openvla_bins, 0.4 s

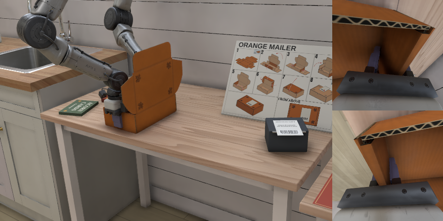R -172 47 1525, 6 93 37, 61 -33 73, 12. L -25 -37 1696, 27 75 60, 55 -63 55, 34. Base. Camera 1395, -6 -93 -36

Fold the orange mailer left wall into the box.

128 128 128 128 128 128 32 127 128 127 84 118 161 66 128 128 128
